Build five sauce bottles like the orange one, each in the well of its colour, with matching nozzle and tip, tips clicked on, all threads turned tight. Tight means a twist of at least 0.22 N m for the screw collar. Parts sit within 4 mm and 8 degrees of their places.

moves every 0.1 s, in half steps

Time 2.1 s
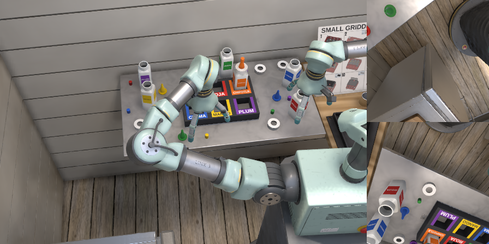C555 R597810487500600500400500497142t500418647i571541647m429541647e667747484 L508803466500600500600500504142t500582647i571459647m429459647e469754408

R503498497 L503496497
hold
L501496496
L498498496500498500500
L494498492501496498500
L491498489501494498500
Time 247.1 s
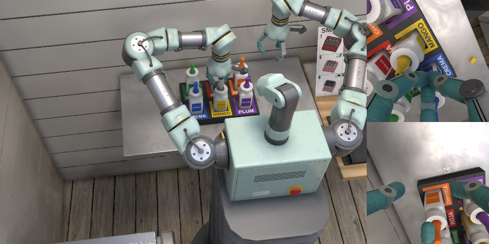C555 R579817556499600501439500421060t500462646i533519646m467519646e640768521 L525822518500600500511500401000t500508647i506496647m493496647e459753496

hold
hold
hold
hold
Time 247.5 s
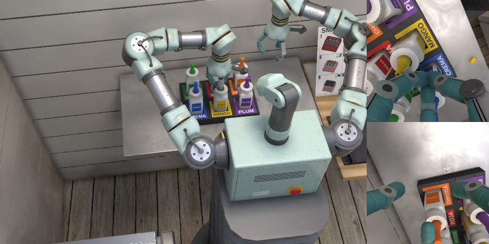C555 R579817556499600501439500421060t500462646i533519646m467519646e640768521 L525822518500600500511500401000t500508647i506496647m493496647e459753496

hold
hold
L498482496500482500500t500497498i496502497m504503497
L494470492500460500500t500503499i501499499m498499499
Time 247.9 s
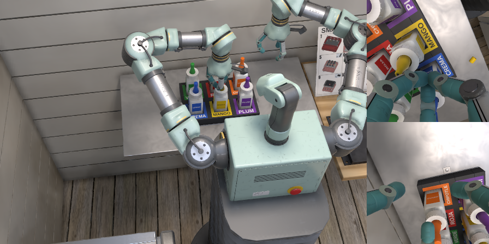C555 R579817556499600501439500421060t500462646i533519646m467519646e640768521 L525821518500600500513500401000t500508647i506496647m493496647e459752496

L482468484500440500500t500511499i509494499m491495499
L470480474500424500500t500514500i513492500m488493500
L459502465500406500500
L453522460500390500500t500505500i507497500
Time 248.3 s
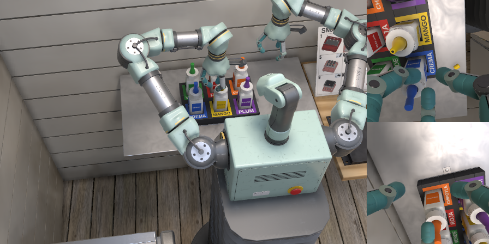C555 R579817556499600501439500421060t500462646i533519646m467519646e640768521 L520818515500600500552500414023t500521647i517490647m483491646e454751492

L451536461500380500500
L455542464500374500500
L459544465500374500500
L462544465500374500500
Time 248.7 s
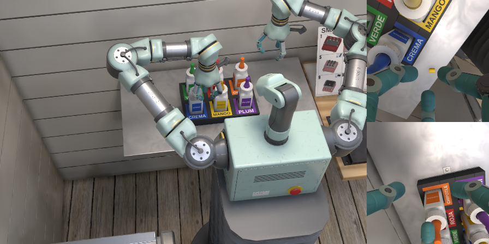C555 R578817556499600501439500421060t500462646i533519646m467519646e640768521 L512825509500600500595500470027t500522646i519489646m481489647e446758488

L463544466500374500500
L463544469500372500500
L463544469499372502500e466542481
L465546470499372502500
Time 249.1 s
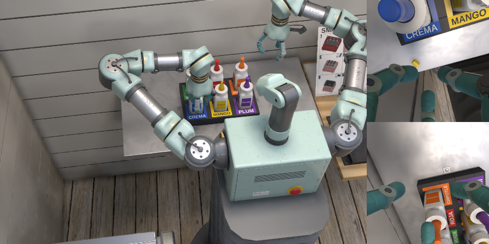C555 R578817556499600501439500421060t500462646i533519646m467519646e640768521 L506833504500600500591500542028t500522646i519489646m481489647e439766485

L465546470500374500500
L466550471500374500500
L468552473500374500500
L471556473500374500500
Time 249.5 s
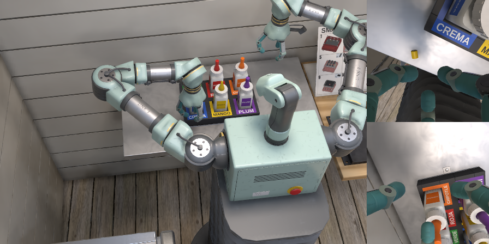C555 R578817556499600501439500421060t500462646i533519646m467519646e640768521 L500841500500600500538500592028t500522646i519489646m481489647e433775481

L472562474500374500500
L475566476499374502500e476562479
L481570482499382502500e483558486
L489568488500396500500e491560492
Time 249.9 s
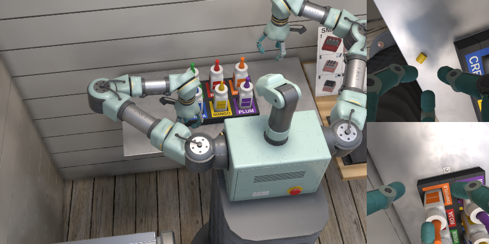C555 R578817556499600501439500421060t500462646i533519646m467519646e640768521 L495853496500600500467500594028t500522646i519489646m481489647e428785477

L494554492500430500500e495546496
L498534496502462501500
L500516497
hold
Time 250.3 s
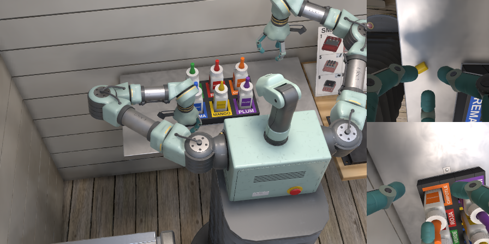C555 R578817556499600501439500421060t500462646i533519646m467519646e640768521 L494860495500600500439500580028t500522646i519489646m481489647e428791476

hold
hold
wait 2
L504506498
L504516498
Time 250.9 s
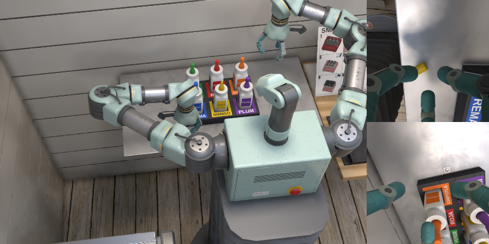C555 R578816556499600501439500421060t500462646i533519646m467519646e640768521 L494861495500600500439500580028t500522646i519489646m481489647e428792476

L503526497
L501532498
L501534498
L501536498
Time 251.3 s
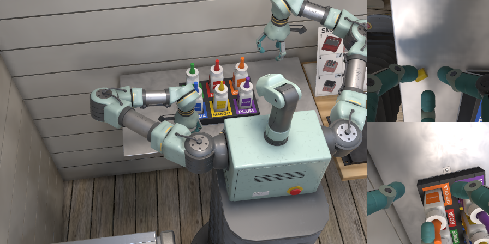C555 R578817556499600501439500421060t500462646i533519646m467519646e640768521 L495867495500600500439500580028t500522646i519489646m481489647e428795477

L503532497
L503528497
hold
hold
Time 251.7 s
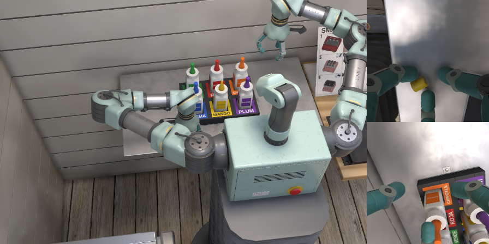C555 R578817556499600501439500421060t500462646i533519646m467519646e640768521 L495872495500600500439500580028t500522646i519489646m481489647e429798477

L501500498
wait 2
Li496502500m505502500
Li495503499m506503499
Li495503499
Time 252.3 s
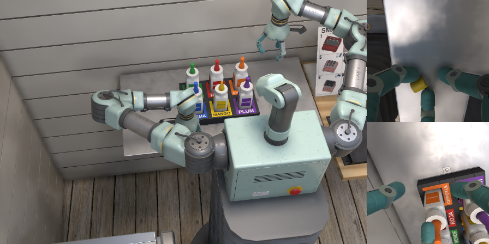C555 R578817556499600501439500421060t500462646i533519646m467519646e640768521 L495872495500600500439500580023t500522646i517491646m484491647e429799477

Li494503498m506504497
Li494503498m506504497
Li494503498m506504497
Lm507502498
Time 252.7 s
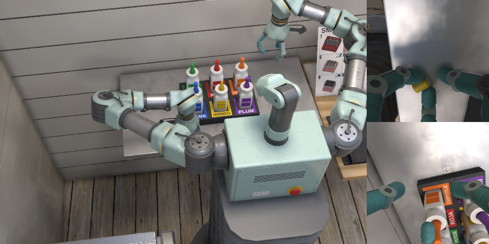C555 R578817556499600501439500421060t500462646i533519646m467519646e640768521 L495872495500600500439500580018t500522646i514494645m487494645e429799477

hold
Lm506500498
hold
Li494500498m505500498
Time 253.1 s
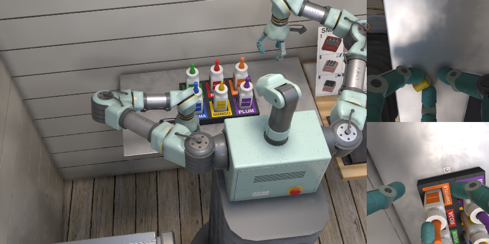C555 R578817556499600501439500421060t500462646i533519646m467519646e640768521 L495872495500600500439500580017t500521646i514494646m488495645e429798477

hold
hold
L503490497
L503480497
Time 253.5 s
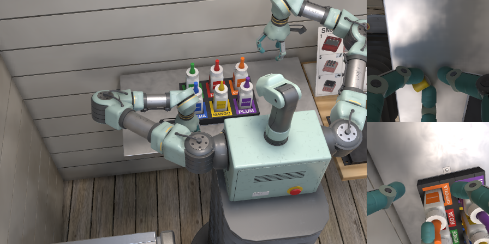C555 R578817556499600501439500421060t500462646i533519646m467519646e640768521 L495872495500600500439500580017t500521646i514494646m488495645e429798477

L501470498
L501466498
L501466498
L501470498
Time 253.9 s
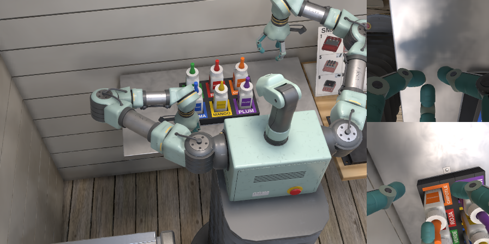C555 R578817556499600501439500421060t500462646i533519646m467519646e640768521 L495867495500600500439500580012t500521646i509494644m492495644e428796477

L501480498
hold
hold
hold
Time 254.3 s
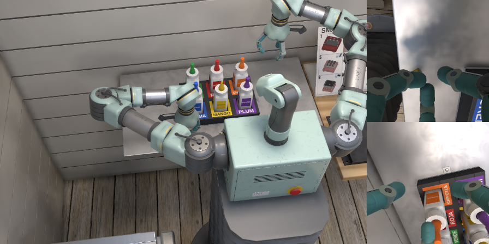C555 R578817556499600501439500421060t500462646i533519646m467519646e640768521 L495865495500600500439500579011t500521646i508494644m493495643e428794477

hold
L504500495i511495503m488494503
L505500494
L508504491500498500500i509496502
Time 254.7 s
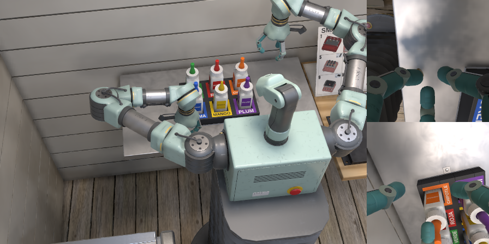C555 R578817556499600501439500421060t500462646i533519646m467519646e640768521 L495865495500600500439500580021t500521646i515491646m485491645e428795477

L509506489m496498501
L510512488500496500500
L509518489
L506524492
